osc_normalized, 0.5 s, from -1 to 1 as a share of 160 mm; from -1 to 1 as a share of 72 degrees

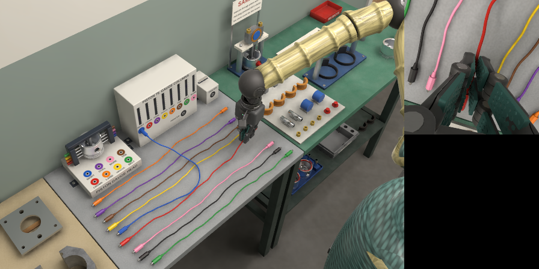R 619 -196 75, 0 -1 -100, 100 -1 0, 5. Camera 131 654 1174, 41 -52 -75, -78 -63 0

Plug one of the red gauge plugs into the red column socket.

[0.465, 0.533, 0.375, 0.003, 0.002, 0.560, 1.00]
